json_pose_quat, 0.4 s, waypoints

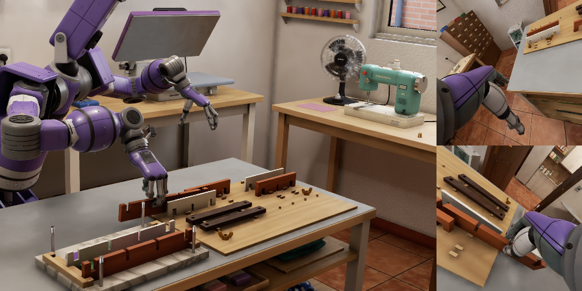R 489 -301 56, 0 0 -100, 82 -58 0, 6, tips 15 36 124, 24 57 125, 6 57 125, -10 40 62. L 455 302 121, 0 0 -100, -100 0 0, 96, tips 15 12 123, 21 -106 124, 4 -106 125, -13 -107 122. Base. Camera 953 -1802 654, -19 94 -27, 98 21 4
{"right": {"position": [0.489, -0.301, 0.056], "rotation": [0.001, -0.888, -0.461, 0.000], "gripper": 0.006, "thumb": [0.015, 0.036, 0.124], "index": [0.024, 0.057, 0.125], "middle": [0.006, 0.057, 0.125], "ring": [-0.010, 0.040, 0.062]}, "left": {"position": [0.455, 0.302, 0.121], "rotation": [0.000, 0.708, -0.707, -0.001], "gripper": 0.096, "thumb": [0.015, 0.012, 0.123], "index": [0.021, -0.106, 0.124], "middle": [0.004, -0.106, 0.125], "ring": [-0.013, -0.107, 0.122]}, "base": [0.000, 0.000, 0.000]}

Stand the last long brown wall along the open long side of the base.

{"right": {"position": [0.486, -0.312, 0.124], "rotation": [-0.002, -0.888, -0.461, 0.000], "gripper": 0.000, "thumb": [0.017, 0.056, 0.117], "index": [0.022, 0.047, 0.122], "middle": [0.005, 0.049, 0.121], "ring": [-0.010, 0.041, 0.058]}, "left": {"rotation": [0.000, 0.707, -0.707, 0.000]}}
